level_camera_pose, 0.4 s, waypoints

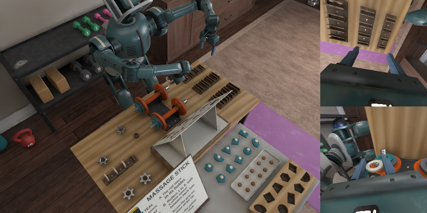R 28 1055 1022, -38 83 40, 56 55 -62, 44. L 270 967 1184, 0 100 0, -67 0 74, 80. Base. Camera 1216, -2 79 61, 100 3 0
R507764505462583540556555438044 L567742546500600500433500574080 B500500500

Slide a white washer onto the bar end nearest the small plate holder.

R510784511461582542555558440034
